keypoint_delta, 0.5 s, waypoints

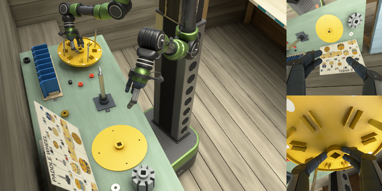R -389 1137 1514, 24 97 0, 18 -5 98, 35, tips 0 -25 144, 12 26 146, -12 28 147. L -53 837 815, -35 94 0, 1 0 -100, 60, tips 0 39 145, 12 -38 147, -12 -38 147. Base. Camera 1230, 0 71 70, 100 1 0

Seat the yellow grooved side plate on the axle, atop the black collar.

R507455441437507568392493534t500523491i500487496m500476492 L500500500500500500500500500t500500500i500500500m500500500 B500500500
